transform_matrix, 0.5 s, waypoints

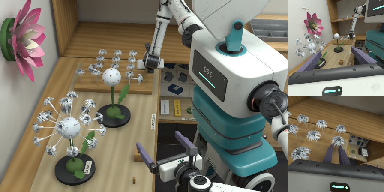R 53 -674 828, -26 -73 -63, -94 33 0, 22. L 360 79 1064, -1 -98 -17, -100 1 0, 128. Base. Camera 781 881 1924, -33 -73 -60, -91 41 1
right matrix: -0.207 -0.945 -0.255 0.053 -0.596 0.328 -0.732 -0.674 0.776 0.001 -0.631 0.828; gripper: 0.022
left matrix: -0.001 -1.000 -0.013 0.360 -0.174 0.013 -0.985 0.079 0.985 0.001 -0.174 1.064; gripper: 0.128
base: 0.000 0.000 0.000

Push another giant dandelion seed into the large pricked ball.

right matrix: -0.207 -0.945 -0.255 0.052 -0.599 0.328 -0.731 -0.677 0.774 0.001 -0.633 0.824; gripper: 0.000
left matrix: -0.002 -1.000 -0.014 0.360 -0.171 0.014 -0.985 0.079 0.985 0.001 -0.171 1.064
base: -0.001 0.000 0.000
